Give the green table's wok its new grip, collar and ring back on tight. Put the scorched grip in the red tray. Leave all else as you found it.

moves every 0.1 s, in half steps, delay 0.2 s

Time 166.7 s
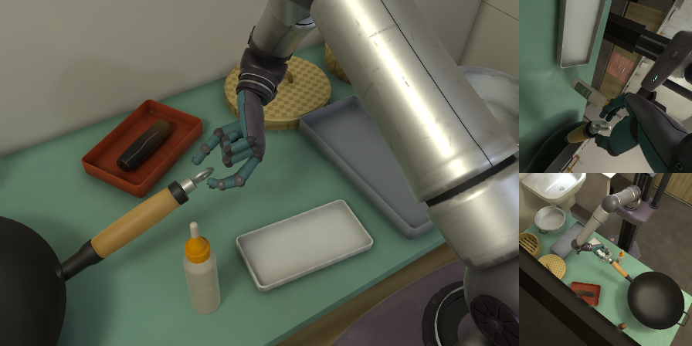C548 R481643382418534453557533425051t515516625i524581625m507583624r490542560l478540554e518551364

R503500499574470542500m500495501r500500502l500500502e505430449
R503498499596460554500m500497501r500500502
R503498499609454563500i500499500r500500502
R503496499617450566500r500500502l500500501
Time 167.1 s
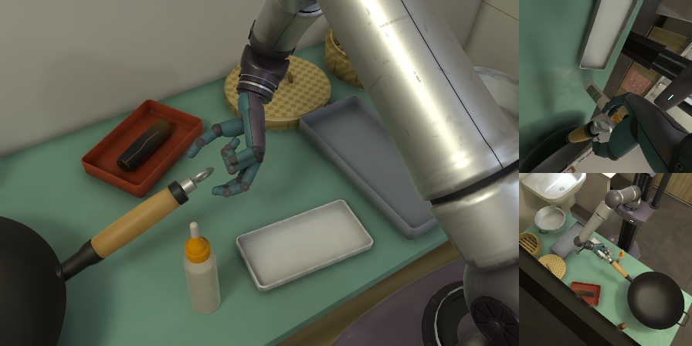C548 R480644382418533454556560444056t514512624i523583626m506583625r490541564l478540557e518545360

R505498498614452562500r500499501
R506498500611456559500r500499501
R507498498602460554500l501499501
R506500500592464546500
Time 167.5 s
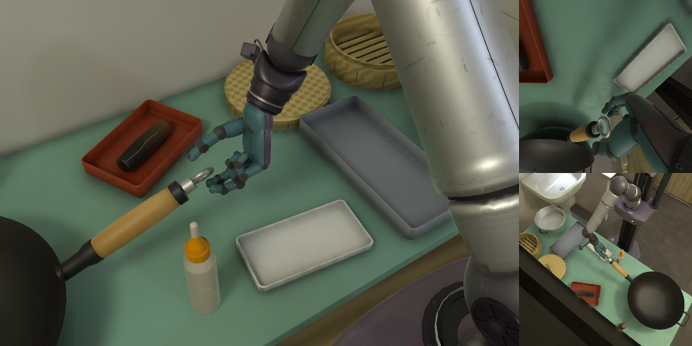C548 R480644382418532453534594505055t514511624i523582626m506582625r490541566l478540559e525530351

R507500498583468541500
R506500500577470539500
R505500498575470541500
R505500498575470541500e544532549
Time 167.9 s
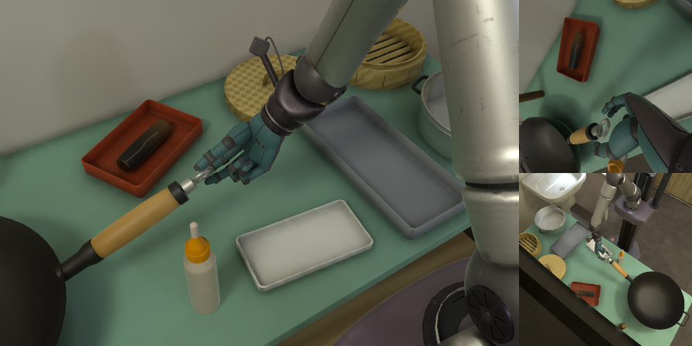C548 R480643382418533453503584554055t514511624i523582626m506582625r490540566l479539560e538525352

R504498499571472539500e517536544
R504498501553480529500
hold
R502500501516496508500
